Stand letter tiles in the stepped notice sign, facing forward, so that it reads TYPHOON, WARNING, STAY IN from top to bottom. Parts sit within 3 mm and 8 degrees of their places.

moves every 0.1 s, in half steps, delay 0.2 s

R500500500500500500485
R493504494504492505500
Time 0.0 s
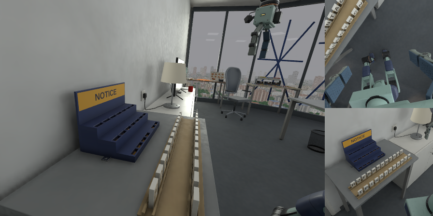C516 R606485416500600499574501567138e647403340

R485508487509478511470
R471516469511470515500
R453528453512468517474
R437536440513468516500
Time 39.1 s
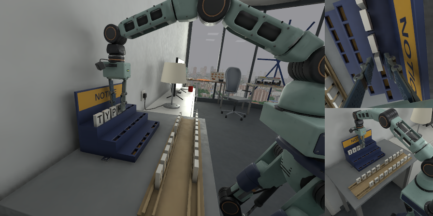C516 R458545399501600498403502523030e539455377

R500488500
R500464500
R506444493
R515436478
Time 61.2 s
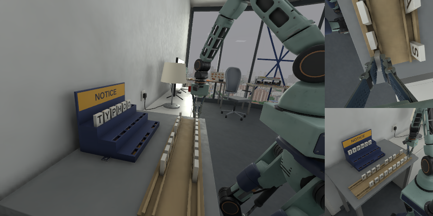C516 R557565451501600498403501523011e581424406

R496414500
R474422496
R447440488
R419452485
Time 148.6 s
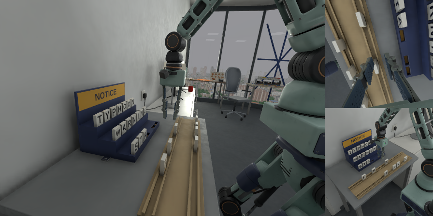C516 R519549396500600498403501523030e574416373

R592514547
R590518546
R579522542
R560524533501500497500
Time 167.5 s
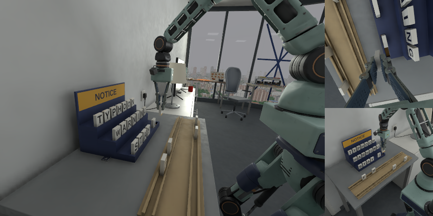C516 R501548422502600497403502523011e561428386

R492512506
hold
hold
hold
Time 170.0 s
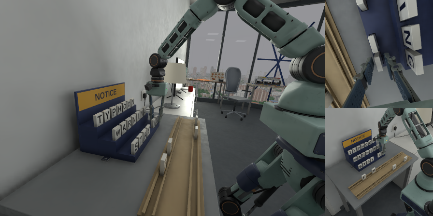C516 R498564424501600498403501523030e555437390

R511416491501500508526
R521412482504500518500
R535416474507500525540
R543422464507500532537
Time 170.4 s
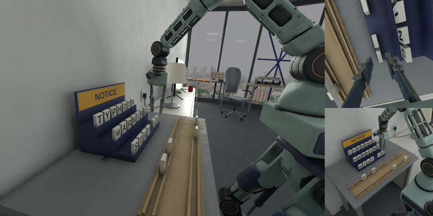C516 R500548423496600499403496523044e565424385

R546432460508500534540
R547446462508500534539
R538462468505502531540
R527476477505500526532
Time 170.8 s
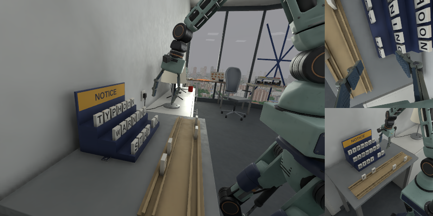C516 R509532415471596506407471522100e591408376

R515488489504500518500
hold
R500500500
hold
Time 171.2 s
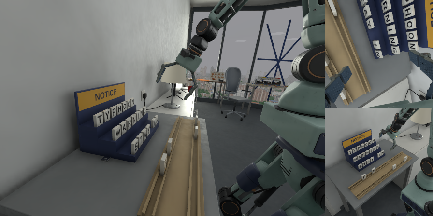C516 R514527411455589509414454521138e601405373

hold
hold
hold
hold
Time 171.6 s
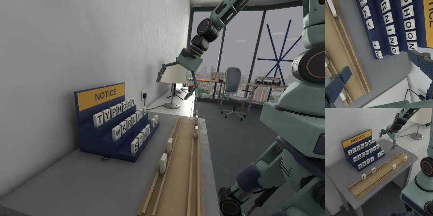C516 R514527411455589509414454521138e601405373

hold
hold
hold
hold
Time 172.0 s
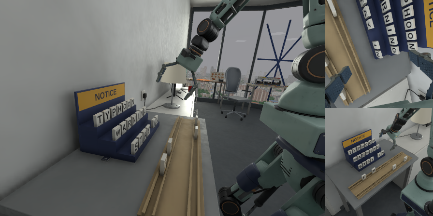C516 R514527411455589509413455521138e601405373

hold
hold
hold
hold
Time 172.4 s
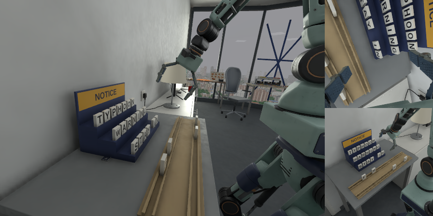C516 R514527411455589509413455521138e601405373

done
